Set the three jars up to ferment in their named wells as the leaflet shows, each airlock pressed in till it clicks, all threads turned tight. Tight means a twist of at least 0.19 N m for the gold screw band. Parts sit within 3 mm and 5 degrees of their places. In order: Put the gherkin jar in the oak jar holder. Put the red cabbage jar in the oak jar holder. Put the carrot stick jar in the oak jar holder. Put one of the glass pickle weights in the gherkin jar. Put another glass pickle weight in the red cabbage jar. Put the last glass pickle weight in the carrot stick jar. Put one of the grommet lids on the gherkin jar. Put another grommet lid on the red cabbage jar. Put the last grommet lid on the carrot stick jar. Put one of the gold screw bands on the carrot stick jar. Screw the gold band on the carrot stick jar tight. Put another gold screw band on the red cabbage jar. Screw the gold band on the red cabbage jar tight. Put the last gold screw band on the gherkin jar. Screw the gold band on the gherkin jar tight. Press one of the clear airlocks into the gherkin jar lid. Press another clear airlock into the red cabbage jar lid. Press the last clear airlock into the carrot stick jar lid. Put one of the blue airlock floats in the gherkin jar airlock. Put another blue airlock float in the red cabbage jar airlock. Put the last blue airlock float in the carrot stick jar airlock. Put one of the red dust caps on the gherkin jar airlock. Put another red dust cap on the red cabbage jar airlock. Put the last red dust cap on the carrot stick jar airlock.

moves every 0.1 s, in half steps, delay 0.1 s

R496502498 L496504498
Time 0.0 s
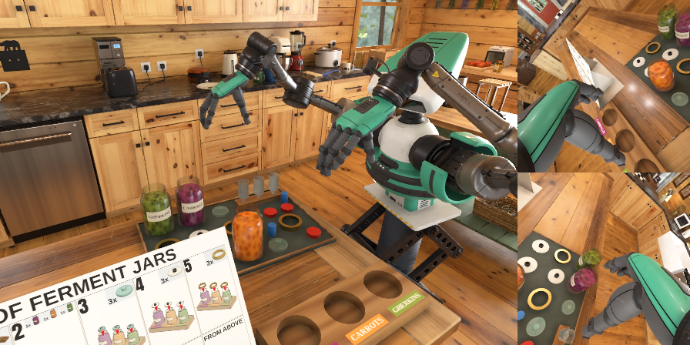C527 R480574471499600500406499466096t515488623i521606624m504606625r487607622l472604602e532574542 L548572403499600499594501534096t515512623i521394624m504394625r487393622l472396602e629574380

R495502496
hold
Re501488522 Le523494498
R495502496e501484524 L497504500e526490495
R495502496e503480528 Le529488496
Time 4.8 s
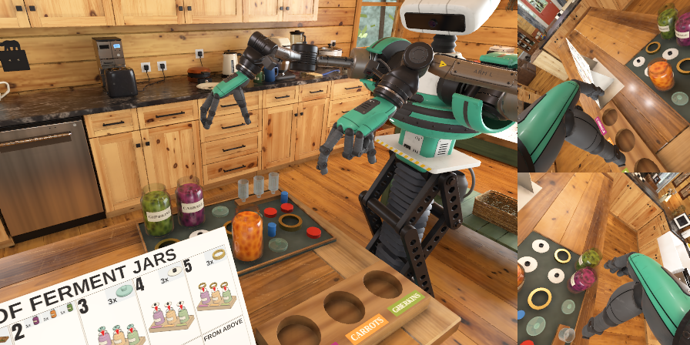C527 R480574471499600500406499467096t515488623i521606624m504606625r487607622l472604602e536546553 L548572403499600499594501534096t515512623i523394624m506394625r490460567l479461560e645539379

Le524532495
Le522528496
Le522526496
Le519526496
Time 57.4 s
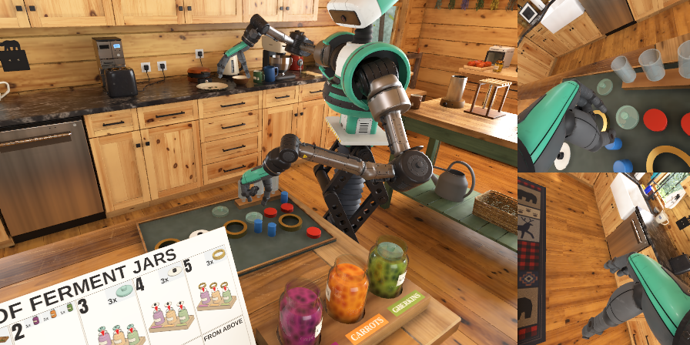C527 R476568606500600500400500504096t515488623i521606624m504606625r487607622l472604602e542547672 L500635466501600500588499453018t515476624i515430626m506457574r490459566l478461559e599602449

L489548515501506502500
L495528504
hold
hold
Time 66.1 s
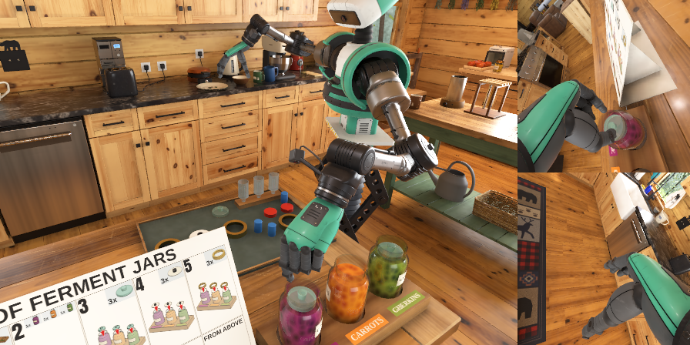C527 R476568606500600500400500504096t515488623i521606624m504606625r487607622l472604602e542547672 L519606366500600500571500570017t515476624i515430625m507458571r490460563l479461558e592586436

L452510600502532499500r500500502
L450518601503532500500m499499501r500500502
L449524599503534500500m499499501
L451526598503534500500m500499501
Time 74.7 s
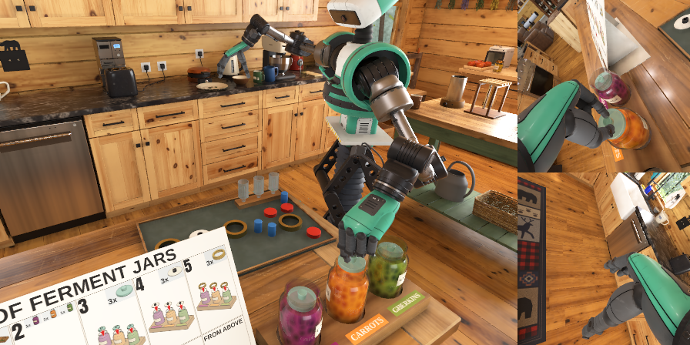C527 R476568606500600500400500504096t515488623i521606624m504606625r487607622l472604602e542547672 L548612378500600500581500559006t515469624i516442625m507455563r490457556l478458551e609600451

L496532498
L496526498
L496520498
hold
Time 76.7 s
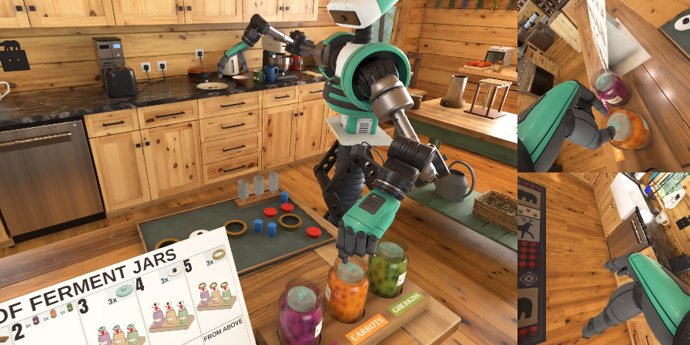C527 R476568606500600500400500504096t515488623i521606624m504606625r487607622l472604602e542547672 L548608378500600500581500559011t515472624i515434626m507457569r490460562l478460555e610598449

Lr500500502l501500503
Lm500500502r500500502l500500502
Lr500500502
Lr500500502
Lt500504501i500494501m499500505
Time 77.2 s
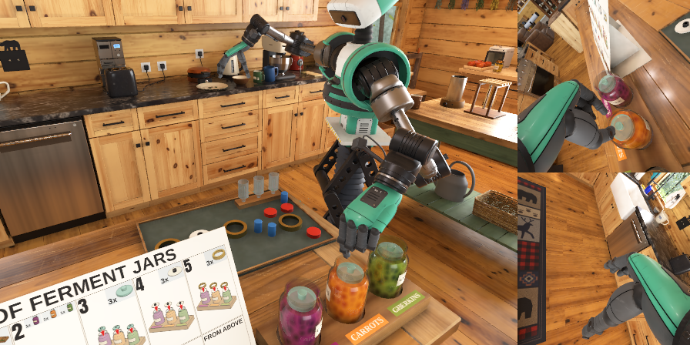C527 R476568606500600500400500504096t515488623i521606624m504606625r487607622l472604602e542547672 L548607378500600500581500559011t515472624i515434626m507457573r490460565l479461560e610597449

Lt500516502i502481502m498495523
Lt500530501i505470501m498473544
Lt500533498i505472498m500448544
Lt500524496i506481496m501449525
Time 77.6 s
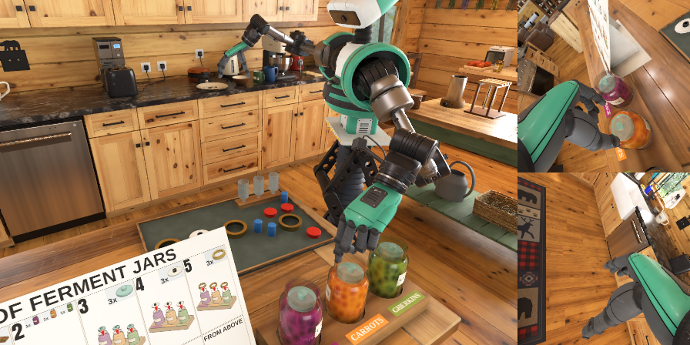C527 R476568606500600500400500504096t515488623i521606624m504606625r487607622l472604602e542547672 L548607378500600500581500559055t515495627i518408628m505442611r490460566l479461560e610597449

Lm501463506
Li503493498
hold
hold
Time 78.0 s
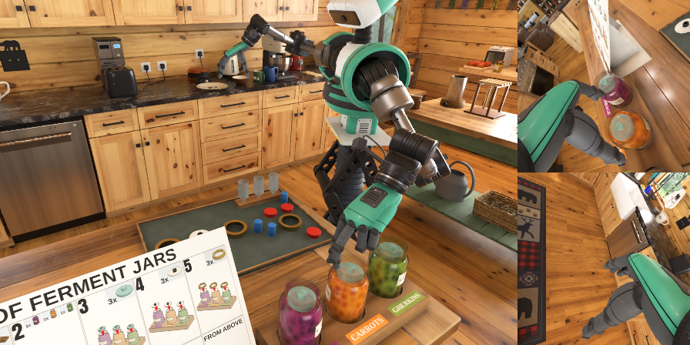C527 R476568606500600500400500504096t515488623i521606624m504606625r487607622l472604602e542547672 L548607378500600500581500559096t515512623i523395625m506394625r490460566l479461560e610597449

hold
hold
L480502507t500489502i500506501m500505500
L461502518502502499500t500483502i500511501m500511500
L438504531502504499500t500485501i500512501m500512500
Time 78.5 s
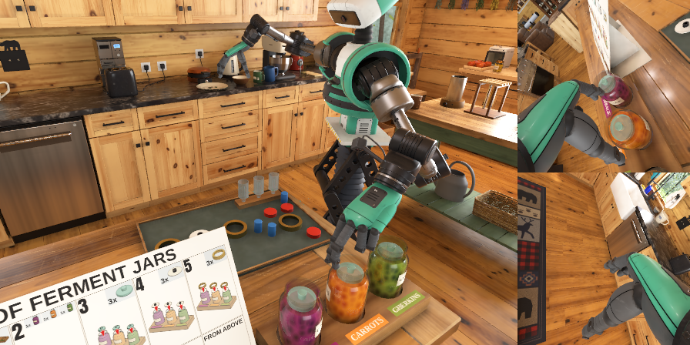C527 R477568606500600500400500504096t515488623i521606624m504606625r487607622l472604602e542547672 L546606379500600500581500559093t515506624i524399625m506397625r490460566l479461560e609597448

L421506538500506500500t500489500i500512500m500512500
L409510545500508500500t500490500i500511500m500512500
L401516551500508500500t500487500i500510500m500512500
L399524555501510502500t500488500i500511500m500512500
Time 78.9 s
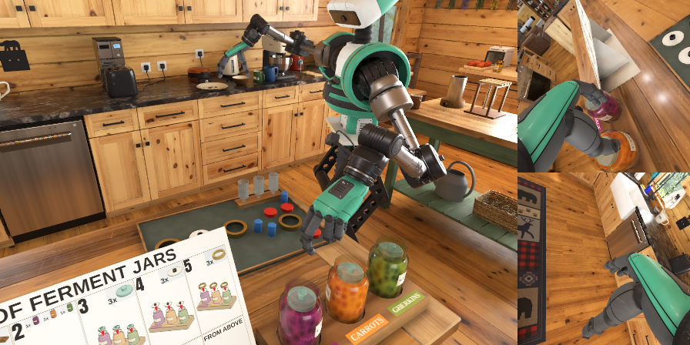C527 R476568606500600500400500504096t515488623i521606624m504606625r487607622l472604602e542547672 L533607386501600500583500556064t515491625i524413626m506412625r490460566l479461560e606597447

L399532555501512502500t500490500i500511500m500512500
L400538553501514502500t500502500i500501500m500501500
L401544551501514502500t500496499i500503499m500503499r500500499l500500499
L402550549501516502500t500499500i500503500m500503500r500500501l501500500
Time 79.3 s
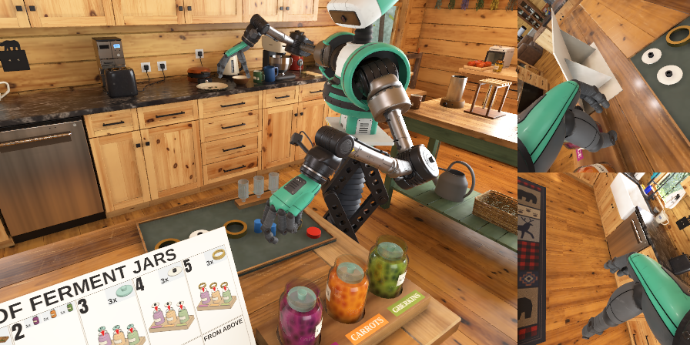C527 R477568606500600500400500504096t515488623i521606624m504606625r487607622l472604602e542547672 L511613399501600500588499548043t515481625i524423626m506424625r490460566l479461560e597597444

L405556550501518502500t500498500i500502500m500502500e481504501
L407560549501520502500t501493499i500504500m500504500r500500499l500500499
L408564547502520503500t500499500i500501500m501500500r499500500l499500500
L411572548502522503500t500495499i500503499m500503499r500500499l500500499
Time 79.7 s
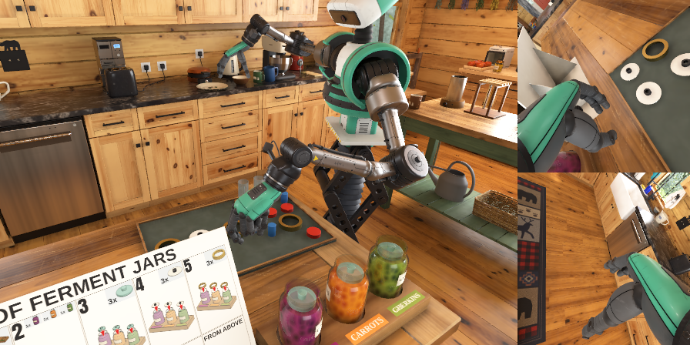C527 R476568606500600500400500504096t515488623i521606624m504606625r487607622l472604602e542547672 L495622408501600500592499538035t515477624i524427625m506427625r490460566l479461559e590596443

L414576546502524503500t500502500i500501500m500501500r500500501l500500501
L426574537501522502500
L440568529501518502500
L461560518501512502500
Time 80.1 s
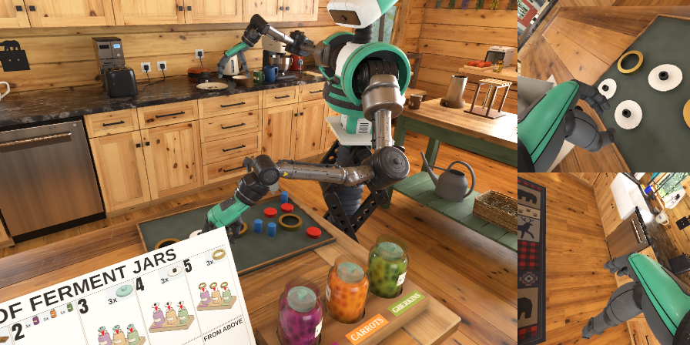C527 R476568606500600500400500504096t515488623i521606624m504606625r487607622l472604602e542547672 L479635417501600500597499524032t515476624i524429625m506429625r490460566l478461560e579598444

L480548507502508503500
L493530500
L496514495
L496508495
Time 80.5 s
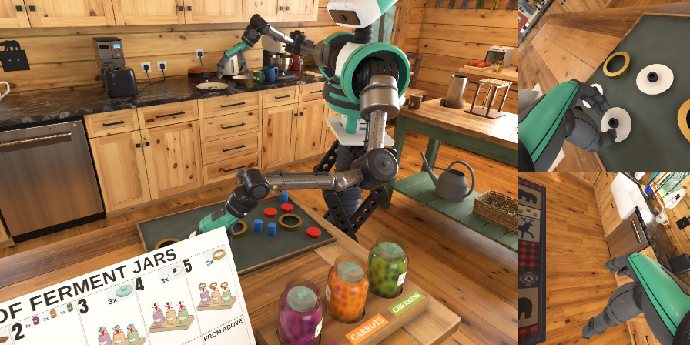C527 R476568606500600500400500504096t515488623i521606624m504606625r487607622l472604602e542547672 L474644420500600501599499517033t515477624i524429625m506429625r490460566l478461560e575600447

hold
hold
hold
L494520495t500496500i500505500m500505500
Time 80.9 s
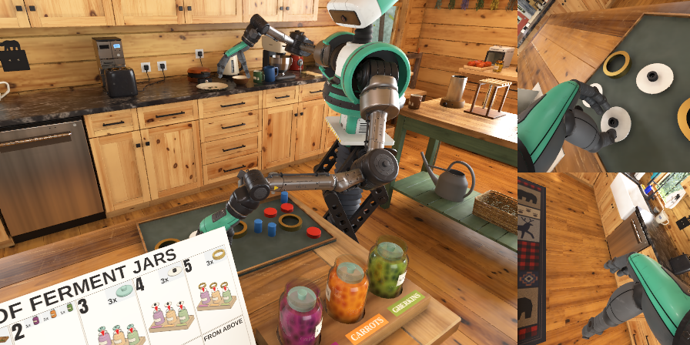C527 R476568606500600500400500504096t515488623i521606624m504606625r487607622l472604602e542547672 L474644420500600501599500517033t515477624i524429625m506429625r490460566l478461560e575600447

L494534495
L493538498i500505500m500505500
L495532496t500497500i500505500m500505500
L495520496t500497500i500505500m500505500
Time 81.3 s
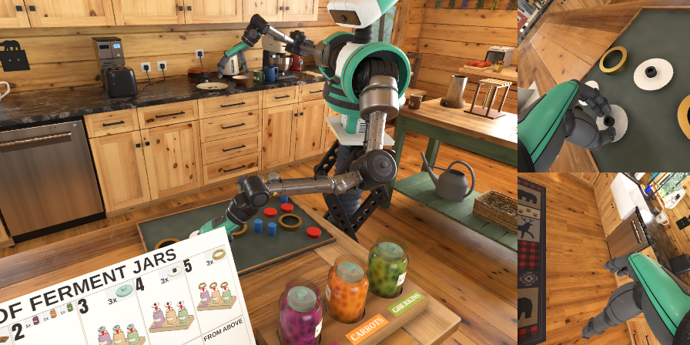C527 R476568606500600500400500504096t515488623i521606624m504606625r487607622l472604602e542547672 L474649420500600501599500517023t515473624i524434625m506435625r490460566l478461560e574601448

Li500505500m500505500
Lt499497500i500505500m500505500
Lt499497500i500505500m500505500
Lt500496500i500505500m500505500
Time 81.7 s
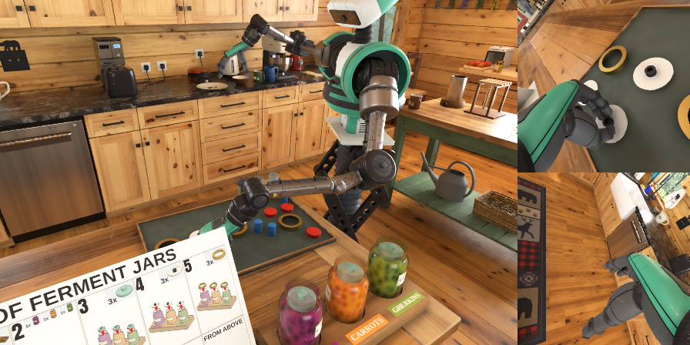C527 R477568606500600500400500504096t515488623i521606624m504606625r487607622l472604602e542547672 L474649420499600500599500517014t515470624i524441626m506442625r490460566l478461560e574602448

Lt500501500i500506500m500505500
Li500506500m500499500
L498510497t500496499i500502499m500501499
L501496494499498498500t501488497i499501498m500503498r500500498l501500498
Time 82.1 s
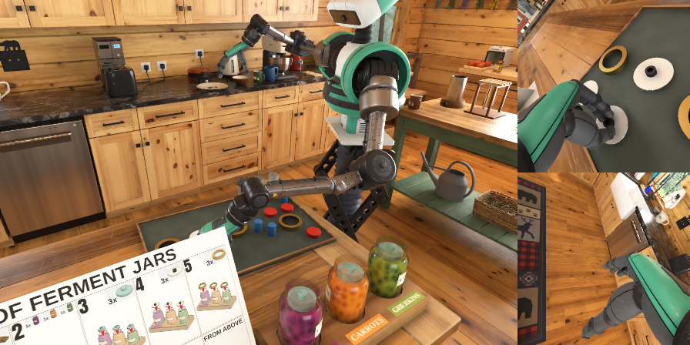C527 R477568606500600500400500504096t515488623i521606624m504606625r487607622l472604602e542547672 L474649420499600500599501517012t515472625i524446626m506444626r490460566l478461560e574602448

L507476492499496498500t501483496i499504498m500507497r500500497
L526452488500492500500t501486496r500500497l501500497
L547440483502488499500i498507498r500500497
L569436479502486499500i498507497m499508496r500500497l501500497
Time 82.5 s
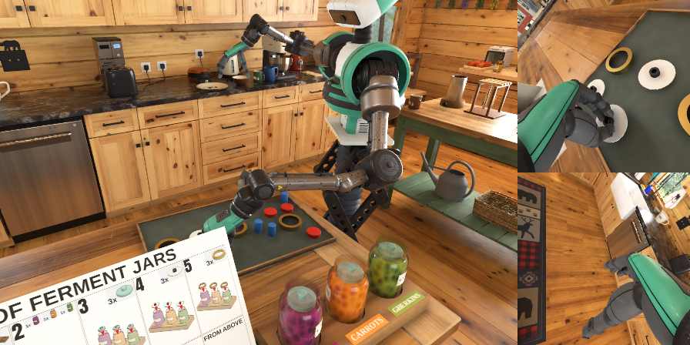C527 R476568606500600500400500504096t515488623i521606624m504606625r487607622l472604602e542547672 L478642419500600500598500521009t516468624i524445626m507443625r490460563l479461557e578601447

L579434476502484499500t501487496r500500497
L587436473502484499500r500500497l500500498
L589438472500486497500r500499497l500500498
L591444473500486497500l500500498
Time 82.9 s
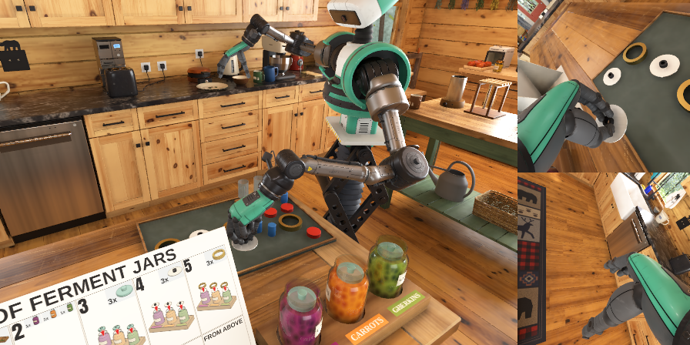C527 R477568606500600500400500504096t515488623i521606624m504606625r487607622l472604602e542547672 L496628414499600500595501532008t516468624i524445625m506444625r490460560l479461554e592598444

L593446471500486497500
L598452471500488497500r499499498l500499499
L600454471500488497500
L602460470502490499500
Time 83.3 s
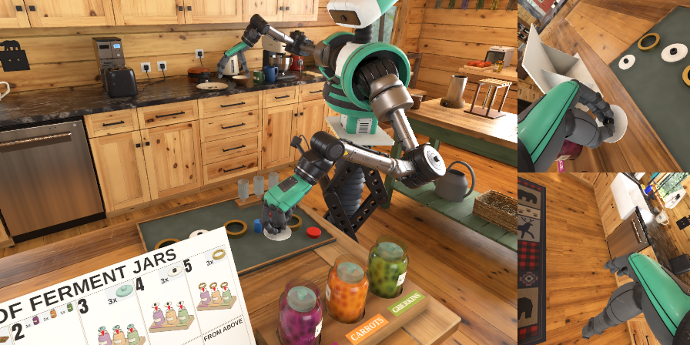C527 R476568606500600500400500504096t515488623i521606624m504606625r487607622l472604602e542547672 L516616409499600499591501541008t516468624i524445625m506444625r490459557l479460552e606598448

L602462470502490499500r500498499l500499499
L605468470500490497500
L606472469500490497500
L608480468500492497500
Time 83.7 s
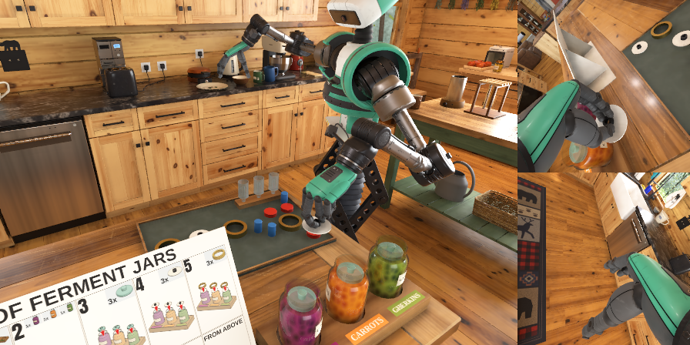C527 R476568606500600500400500504096t515488623i521606624m504606625r487607622l472604602e542547672 L538608404499600499588501547008t516468624i524445625m506444625r490457556l478459551e616600455

L609484470502494499500
L611492468502494499500
L609498470502494499500
L597510473
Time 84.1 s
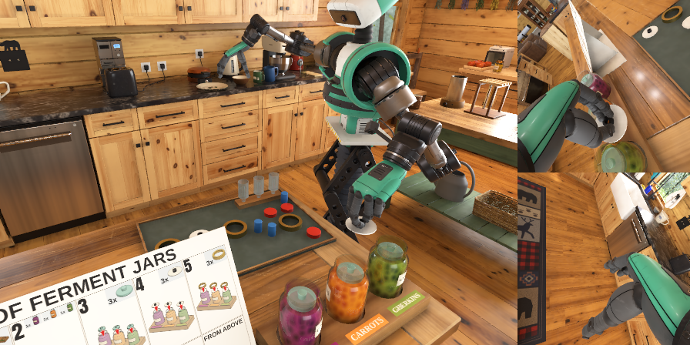C527 R477568606500600500400500504096t515488623i521606624m504606625r487607622l472604602e542547672 L563604398499600500585501552008t516468624i524445625m506444625r490457556l478459551e625600464

L579520476502498499500
L547530483500498497500
L516534491
L500528497
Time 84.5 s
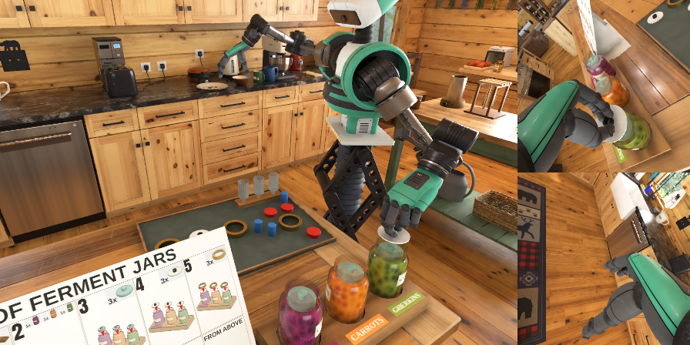C527 R477568606500600500400500504096t515488623i521606624m504606625r487607622l472604602e542547672 L575608395500600500585500553008t516468624i524445625m506444625r490457556l478459551e628601468

hold
hold
hold
L495512494
L492520493t500486496l500499500
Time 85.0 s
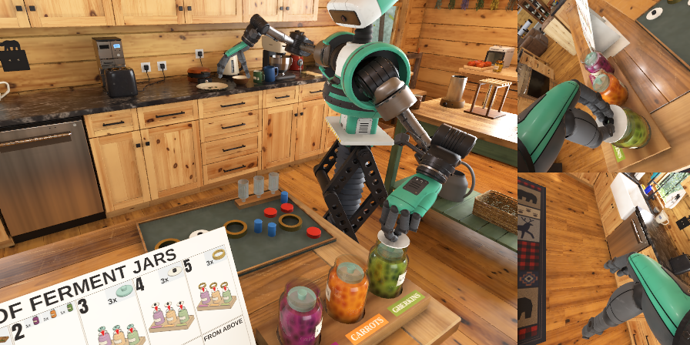C527 R476568606500600500400500504096t515488623i521606624m504606625r487607622l472604602e542547672 L575610395500600500585500553008t516468624i524445625m506444625r490457556l478459551e628601469

L494522495
L496518498
L498512497
hold
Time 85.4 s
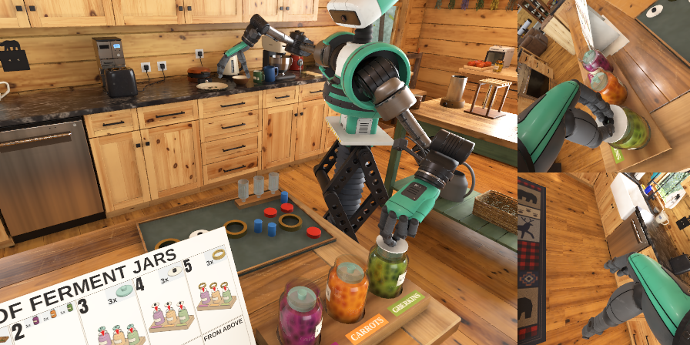C527 R476568606500600500400500504096t515488623i521606624m504606625r487607622l472604602e542547672 L575614394500600500585500553008t515468624i524445625m506444625r490457556l478458551e628602470

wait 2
L496506498t500490497i499505498m500506497
Lt500496499i500502499m500502499
Lt500501500i500499500m500499500
Lt500501500i500498500m500499500
L498504497t500502500i500498500m500498500
L498502497t500502500i500497500m500498500
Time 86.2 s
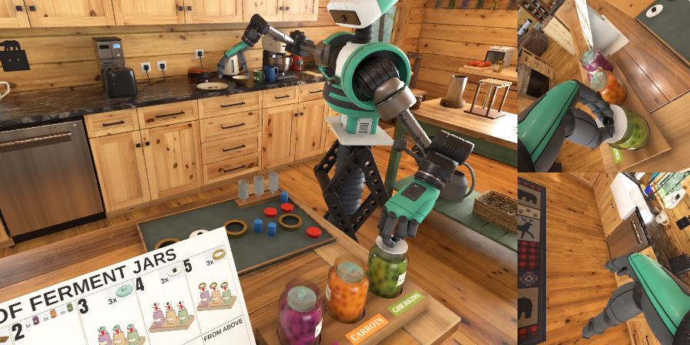C527 R477568606500600500400500504096t515488623i521606624m504606625r487607622l472604602e542547672 L575614395500600500585500553011t515470624i524444625m506442625r490457556l478458551e628602470

L496486495t500506500i500493500m500492500r500501501l500501501
L490470497t500509500i500487500m500488500r500500503l500500503
L468460501t500506500r500501504l500501504
L442462505t500502500r500503504
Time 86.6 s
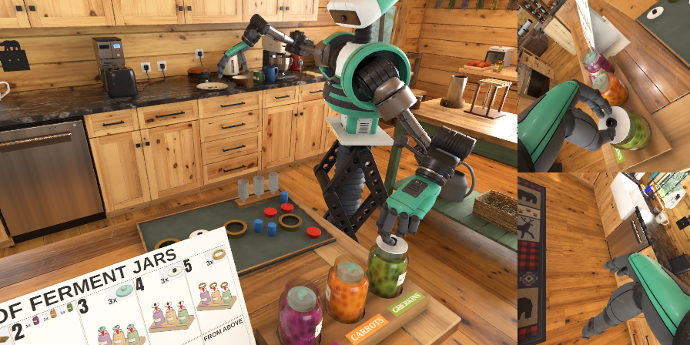C527 R477568606500600500400500504096t515488623i521606624m504606625r487607622l472604602e542547672 L574610394500600500585500553025t515475624i524436625m506434625r490458557l478459552e628601469

L413478507i499498500r500502505l501502504
L396496507r500501505
L387510508r500499503l501501503
L387518508501502502500r500500502
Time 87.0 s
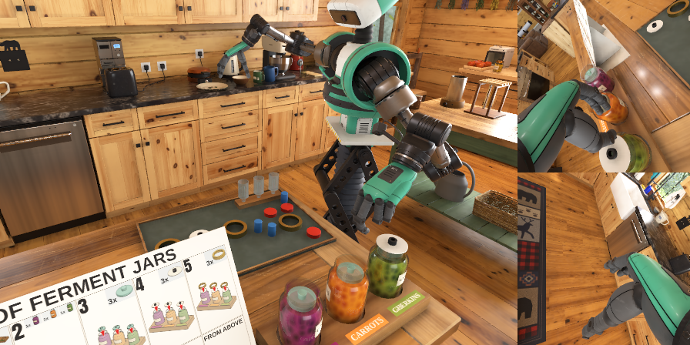C527 R477568606500600500400500504096t515488623i521606624m504606625r487607622l472604602e542547672 L559605396501600500585500553033t515478624i524430625m506429625r490460564l478461557e623599461

L388524510
L389528512r500500501l500500501
L389530512e475496479
L390534509
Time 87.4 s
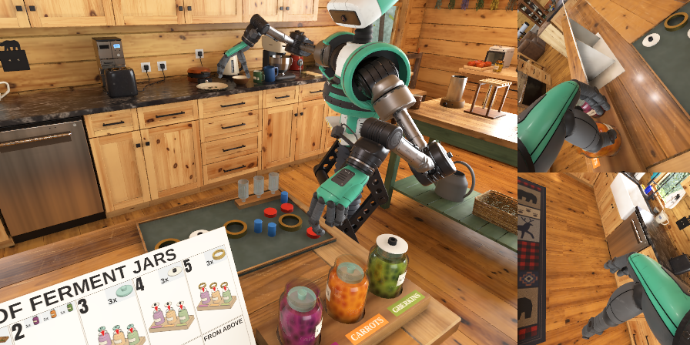C527 R477568606500600500400500504096t515488623i521606624m504606625r487607622l472604602e542547672 L537608399501600500585499552033t515478624i523430625m506429625r490460566l478461559e615599453

L388536510501502502500
L388538510
L388538510
L388540510500502503500
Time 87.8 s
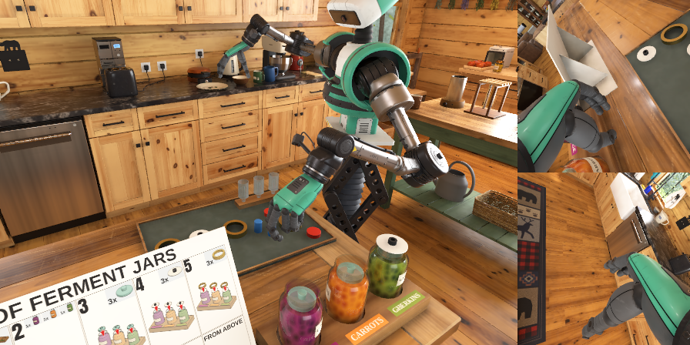C527 R476568606500600500400500504096t515488623i521606624m504606625r487607622l472604602e542547672 L512615401501600500586499552033t515478624i523430625m506429625r490460566l478461560e601595443

L389542512
L388544513
L386546514502502503500
L386548514
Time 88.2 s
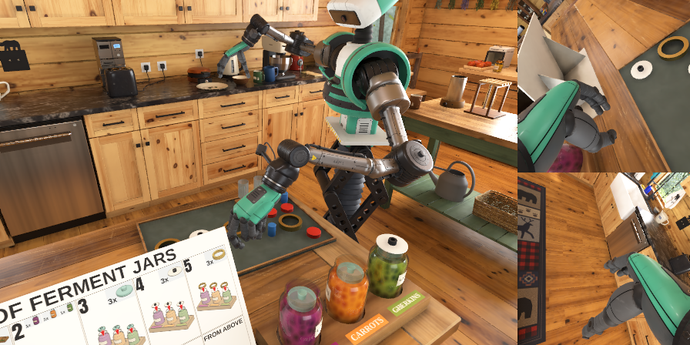C527 R477568606500600500400500504096t515488623i521606624m504606625r487607622l472604602e542547672 L494622403501600500586499551033t515478624i523430625m506429625r490460566l478461560e590592439

L388550513501504502500
L388550513
L389554512
L393556509501502504500
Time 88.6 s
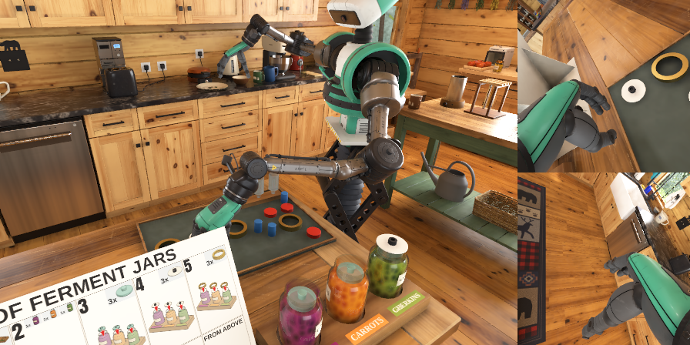C527 R477568606500600500400500504096t515488623i521606624m504606625r487607622l472604602e542547672 L473630406502600500587498550033t515478624i523430625m506429625r490460566l478461560e570591440

L406556507
L421554504
L448550501
L473544497
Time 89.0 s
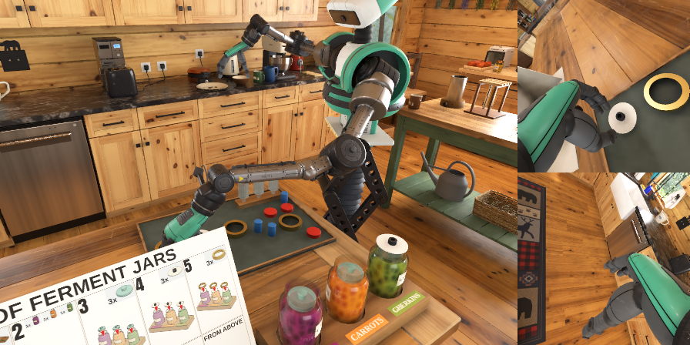C527 R476568606500600500400500504096t515488623i521606624m504606625r487607622l472604602e542547672 L453640408501600501587499549033t515478624i523430625m506429625r490460566l478461560e548591450

L486530495
L491516494
hold
hold
